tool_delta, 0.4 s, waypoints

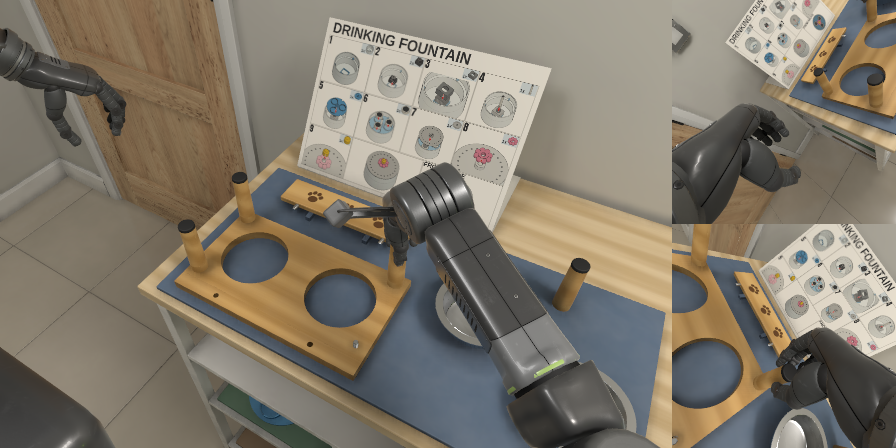R 78 567 502, 2 100 2, -4 -1 100, 22, tips 14 29 124, 22 65 126, 4 67 126, -12 60 122, -27 62 109. L -398 467 672, 0 100 -1, -87 0 -49, 46, tips 15 -16 124, 21 -77 125, 4 -78 125, -12 -78 122, -27 -80 109. Base. Camera 681, -2 71 70, 100 2 0

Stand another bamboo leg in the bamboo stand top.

R451494440501501495523t501488500i499513500m500511500r500514500l500516501 L500500500500500500501t500500500i500500500m500500500r500500500l500500500 B500500500
